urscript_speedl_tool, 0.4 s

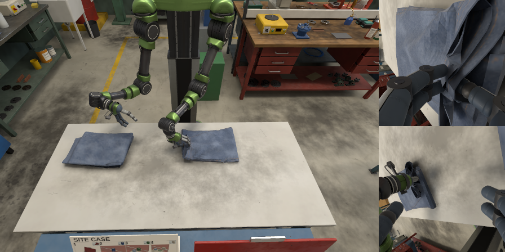R -356 893 786, 63 74 -23, -70 67 25, 100, tips 0 -59 146, 12 57 147, -12 58 147. L 6 1041 723, 77 64 2, -64 77 -2, 2, tips 0 18 143, 12 -1 146, -12 -1 146. Base. Camera 1114, 1 76 65, 100 -1 0

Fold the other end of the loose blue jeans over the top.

speedl(in_tool([0.000, 0.000, 0.000, 0.00, 0.00, 0.00]), a=5) # right
rq_move(53) # right
set_thumb([0.000, 0.000, 0.000]) # right
set_index([0.000, 0.000, 0.000]) # right
set_middle([0.000, 0.000, 0.000]) # right
speedl(in_tool([0.002, 0.008, -0.008, 0.00, 0.00, 0.00]), a=5) # left
rq_move(255) # left
set_thumb([0.000, 0.000, 0.000]) # left
set_index([0.000, 0.000, 0.000]) # left
set_middle([0.000, 0.000, 0.000]) # left
set_base([0.000, 0.000, 0.000])
